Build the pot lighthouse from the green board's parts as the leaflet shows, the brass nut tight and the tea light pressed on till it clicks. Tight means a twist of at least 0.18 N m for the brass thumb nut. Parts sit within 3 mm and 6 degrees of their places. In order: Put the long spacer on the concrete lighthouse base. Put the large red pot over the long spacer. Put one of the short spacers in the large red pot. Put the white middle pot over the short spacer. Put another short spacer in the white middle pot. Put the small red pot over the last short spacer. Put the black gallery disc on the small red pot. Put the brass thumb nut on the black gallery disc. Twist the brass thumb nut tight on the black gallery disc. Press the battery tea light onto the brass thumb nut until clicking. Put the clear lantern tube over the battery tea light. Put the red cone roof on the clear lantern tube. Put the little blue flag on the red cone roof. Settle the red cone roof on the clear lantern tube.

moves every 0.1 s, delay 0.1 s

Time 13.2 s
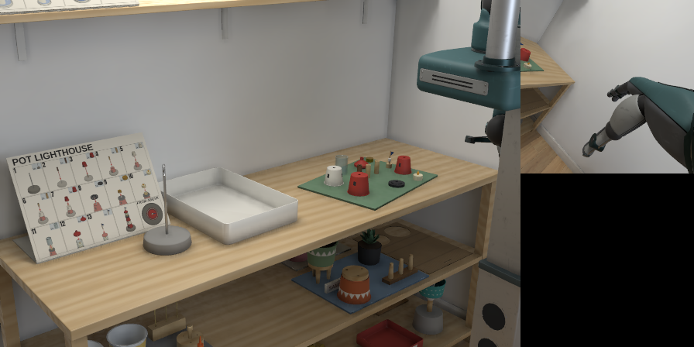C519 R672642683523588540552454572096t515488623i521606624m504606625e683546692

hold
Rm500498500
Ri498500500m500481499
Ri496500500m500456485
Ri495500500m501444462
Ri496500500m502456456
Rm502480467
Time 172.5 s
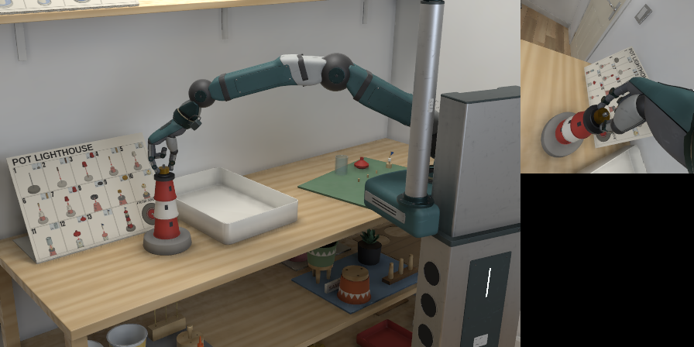C519 R434649682500600502400500505009t505529625i525563625m506545569e550581676

Rt513510497i493491497
Rt512511497i494490497
Rt510512497
Rt505499500i497501500
Rt503496500i499504500
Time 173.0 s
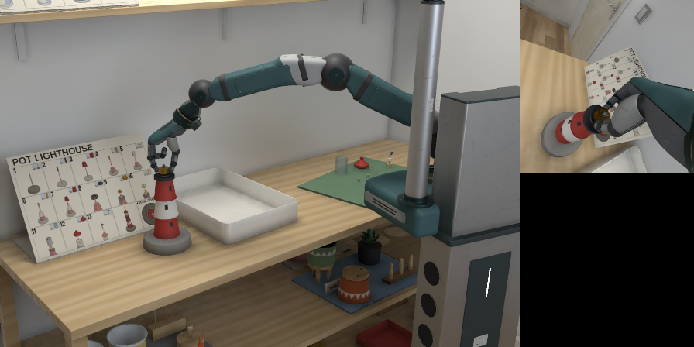C519 R434649682500600502400500505014t516526625i515566626m506545569e550581677

Rt501495500i499505500
Rt497496500i503504500
Rt489499500i510501500
Rt483505500i516496500
Rt483508500i516492500
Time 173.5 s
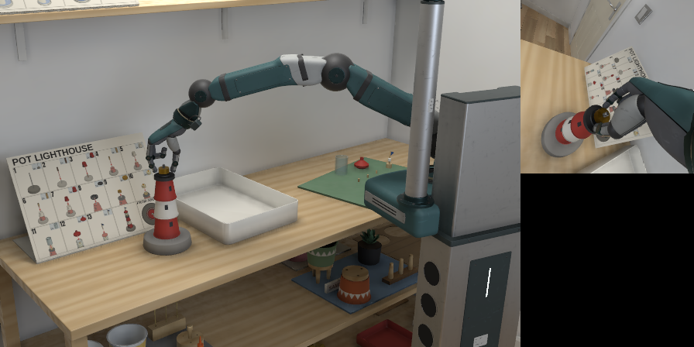C519 R434649682500600502400500505020t508523625i524570626m506545569e550581676

Rt490510499i508491499
Rt500511499i500489498
Rt508513499i494488497
Rt509511499i493489497
R500500500t510507500i494493498
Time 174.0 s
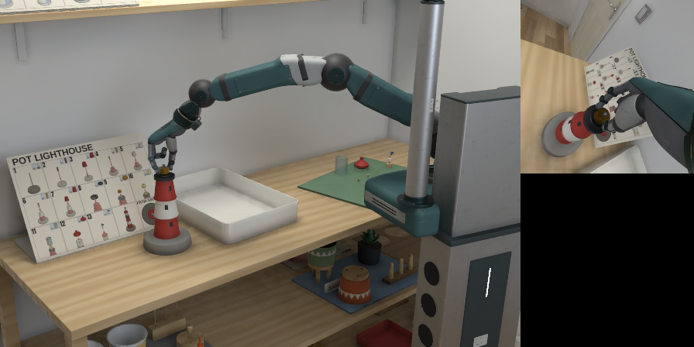C519 R434649682500600502400500505003t500533624i530559625m506545569e550581676

Rt510506499i494493498
Rt512506499i494493498
Rt512507498i493493497
Rt513508497i493493496
Rt513509497i492492496
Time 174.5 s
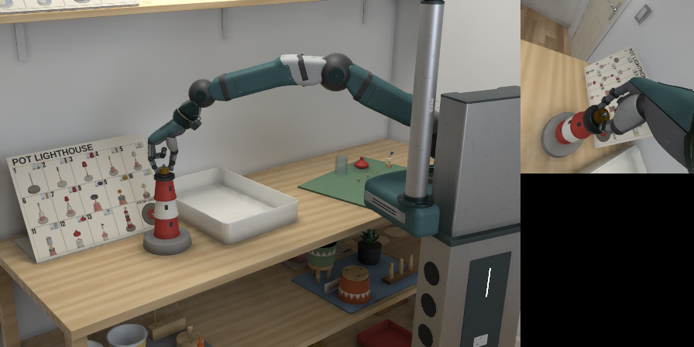C519 R434649682500600502400500505010t506529625i524563626m506545569e550581676

Rt513510497i493491497
Ri495490497
Rt509512496
Rt504498499i498503500
Rt502495499i498505500
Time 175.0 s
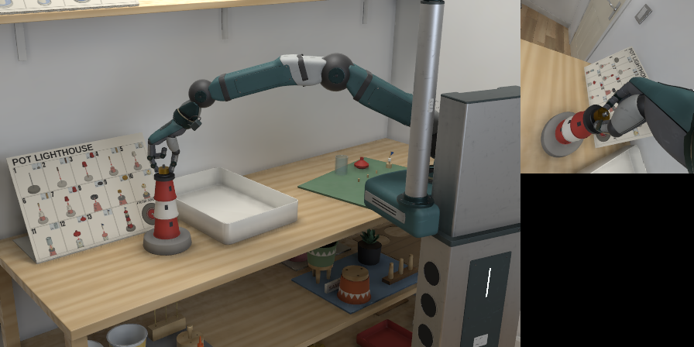C519 R434649682500600502400500505014t517526624i516566625m506545569e550581677

Rt500495500i500505500
Rt492498500i506503500
Rt485502500i514498500
Rt482507500i517493500
Rt487509500i513491500
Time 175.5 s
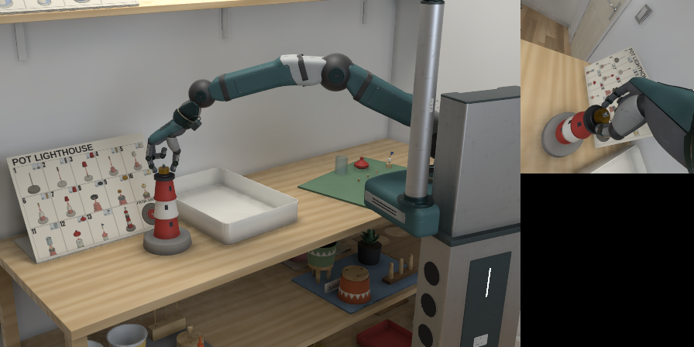C519 R434649682500600502400500505017t504524624i527568626m506545569e550581676

Rt496510500i504490499
Rt505512500i496489498
Rt509512499i492488497
Rt510507500i494492498
Rt510506500i494493498
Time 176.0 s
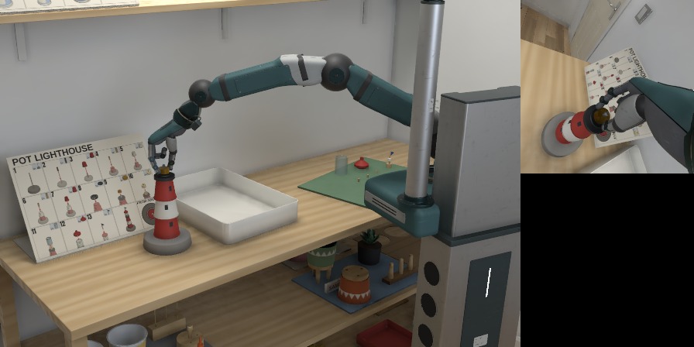C519 R434649682500600502400500505004t500533624i530559625m506545569e550581676

Rt511506499i494493497
Rt512507498i493493497
Rt512508497i492493496
Rt513509497i492492496
Rt513510497i493491497
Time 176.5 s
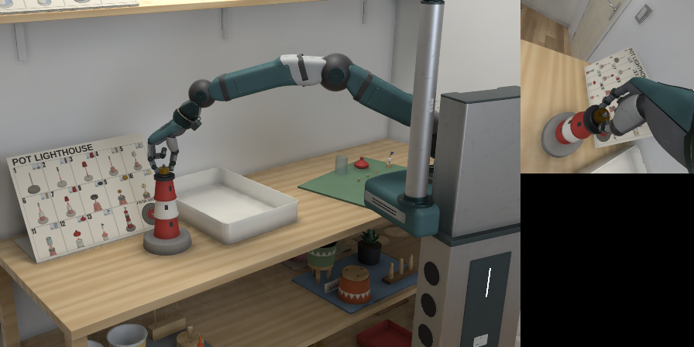C519 R434649682500600502400500505011t508528624i522564625m506545569e549581676

Rt511511497i495490497
Rt509512497
Rt504499500i497502500
Rt502496500i498505500
Rt501495500i499505500
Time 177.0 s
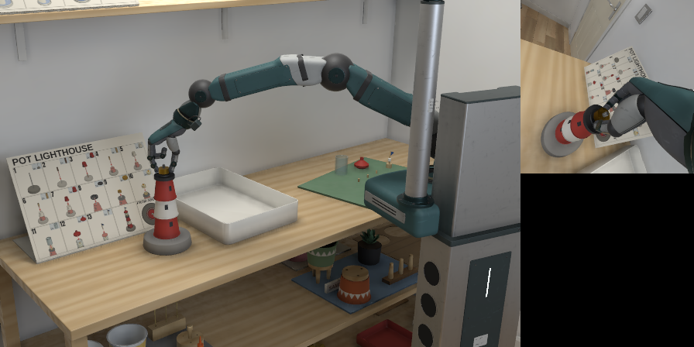C519 R434649682500600502400500505016t517525625i515567626m506545569e550581676

Rt496497500i504503500
Rt488500500i511500500
Rt482505500i516495500
Rt483508500i515492500
Rt492510499i507491499
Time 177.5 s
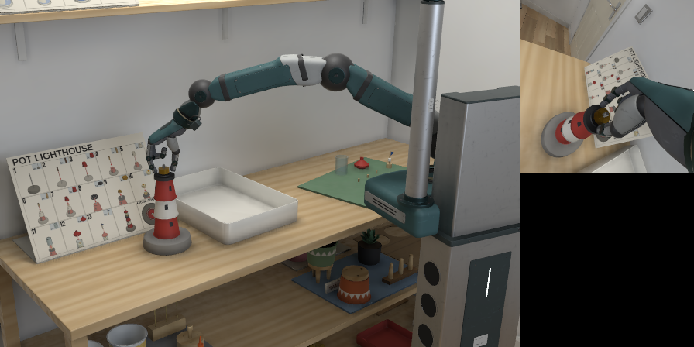C519 R434649682500600502400500505015t500525625i530566626m506545569e549581676

Rt503512499i499489498
Rt509513498i493488497
Rt511508500
R500500500t510506500
Rt511506499i495493497
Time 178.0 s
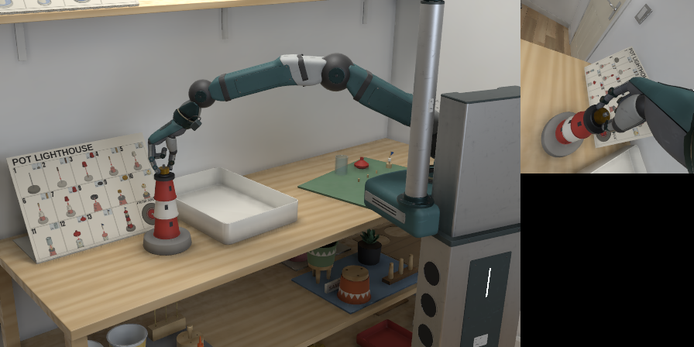C519 R434649682500600502400500505005t501532625i529560625m506545569e550581676

Rt511507498i493493497
Rt512507498i492493497
Rt513508498i492493497
Rt513509497i493492497
Rt512511497i494490497
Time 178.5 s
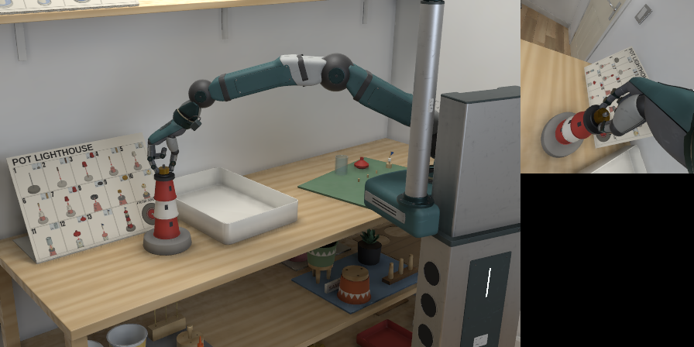C519 R434649682500600502400500505011t508528625i522564626m506545569e549581676

Rt511512497
Rt506500500i497501500
Rt504497500i498504500
Rt502495500i498505500
Rt498496499i501504499
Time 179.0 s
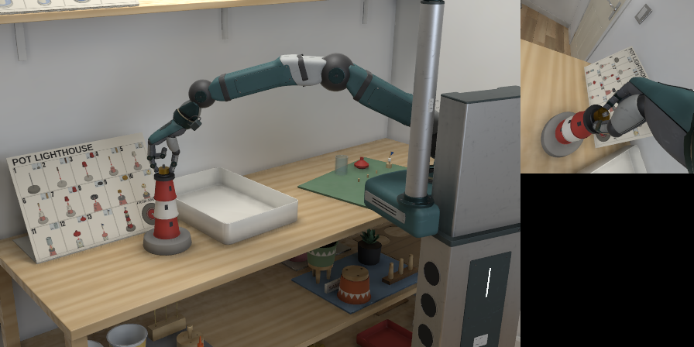C519 R434649682500600502400500505018t517524625i515568626m506545569e549581676

Rt490499500i508501500
Rt484504500i515497500
Rt483508500i517493500
Rt489509500i511492500
Rt498510499i502490499
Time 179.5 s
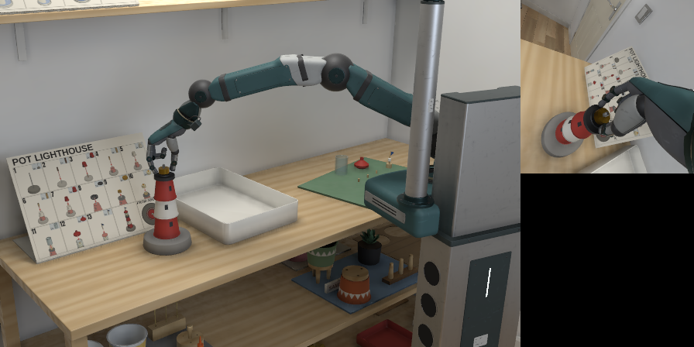C519 R434649682500600502400500505012t499528625i532565626m506545569e549581676

Rt506512499i494488498
Rt509512499i492487497
Rt510507500i494492498
Rt511506499i495493497
Rt511506499i494493497
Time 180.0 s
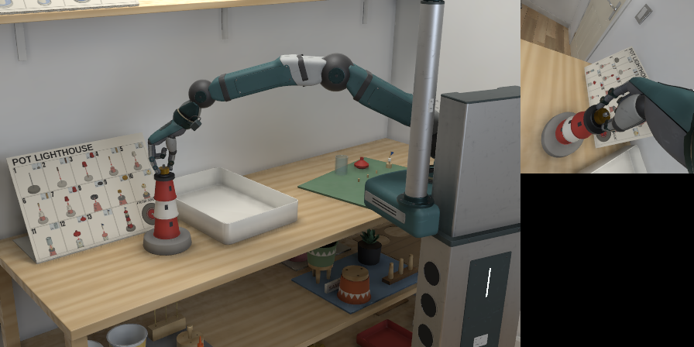C519 R434649682500600502400500505005t502532625i529560626m506545569e549581676

Rt512507498i493493496
Rt512508497i492493496
Rt513509497i493492496
Rt512510497i493491497
Rt511511497i495490497
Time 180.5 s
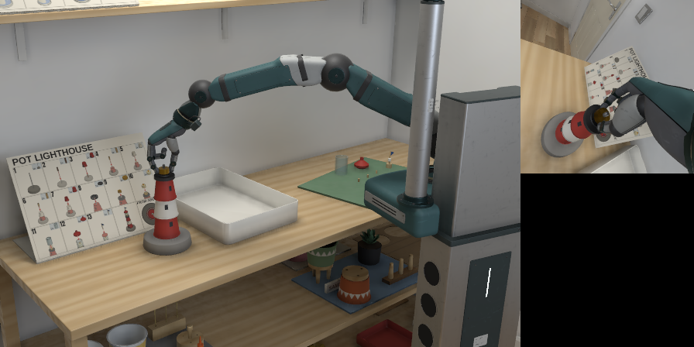C519 R434649682501600502400500505013t511527625i520565625m506545569e549581677

hold
Rt504498499i498502500
Rt503495499i499505500
Rt501495500i499505500
Rt494497500i505503500
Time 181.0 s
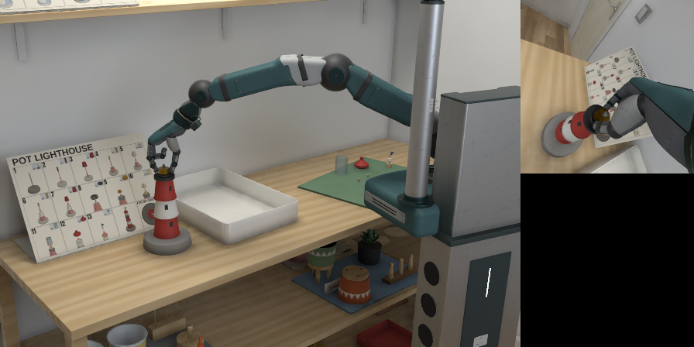C519 R434649682500600502400500505019t517523624i515569625m506545569e549581676

Rt486502500i512499500
Rt482507500i517494500
Rt486509500i514492500
Rt495510500i506491499
Rt503511499i497489498
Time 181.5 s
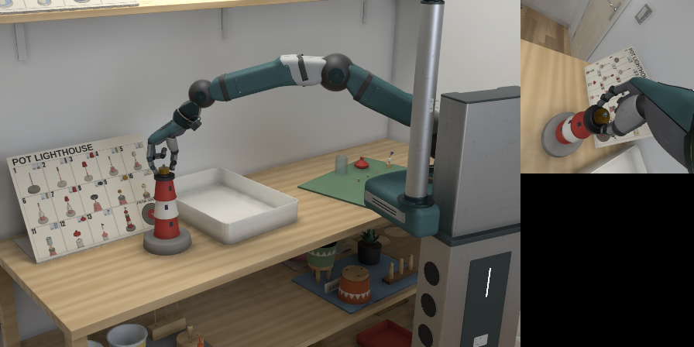C519 R434649682500600502400500505009t499529624i533563625m506545569e549581676

Rt509512499i493487497
Rt510508500i494491498
R500500500t510507500i494493498
Rt511506499i494493497
Rt511507498i493493497
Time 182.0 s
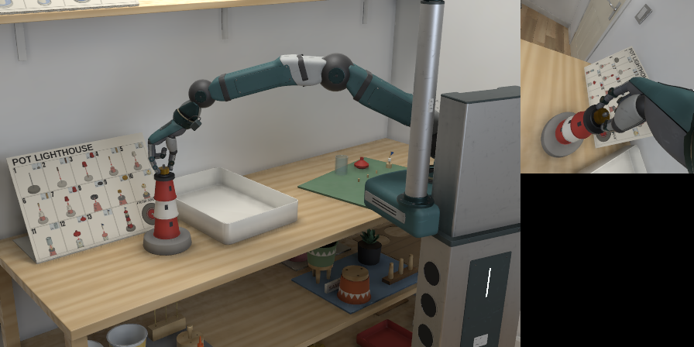C519 R434649682500600502400500505006t502531625i529560626m506545569e549581676

Rt512508498i492493497
Rt513508497i492493496
Rt513510497i493492497
Rt512511497i494490497
hold
